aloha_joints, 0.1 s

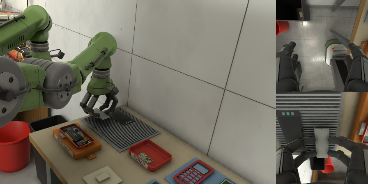R joints -33 29 32 40 136 125 -12, 545 103 773, 0 0 -100, -100 -2 0, 26, tips 19 -21 130, 18 21 130, -18 21 130, -18 -21 130. L joints 17 -36 89 59 59 -146 132, 422 300 826, 0 0 -100, 0 -100 0, 126, tips 18 74 147, 18 -74 147, -18 -74 147, -18 74 147. Torso joints 620. Base. Camera 103 -520 1205, 65 65 -40, 73 -67 10
[0.290, -0.626, 1.550, 1.032, 1.025, -2.552, 2.307, 1.00, 0.018, 0.074, 0.147, 0.018, -0.074, 0.147, -0.018, -0.074, 0.147, -0.018, 0.074, 0.147, -0.573, 0.500, 0.554, 0.696, 2.381, 2.174, -0.210, 0.21, 0.019, -0.021, 0.130, 0.018, 0.021, 0.130, -0.018, 0.021, 0.130, -0.018, -0.021, 0.130, 0.620, 0.000, 0.000, 0.000]

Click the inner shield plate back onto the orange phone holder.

[0.289, -0.628, 1.552, 1.034, 1.025, -2.552, 2.307, 1.00, 0.018, 0.074, 0.147, 0.018, -0.074, 0.147, -0.018, -0.074, 0.147, -0.018, 0.074, 0.147, -0.575, 0.439, 0.610, 0.729, 2.353, 2.219, -0.236, 0.09, 0.019, -0.017, 0.128, 0.018, 0.013, 0.127, -0.018, 0.013, 0.127, -0.018, -0.013, 0.127, 0.620, 0.000, 0.000, 0.000]
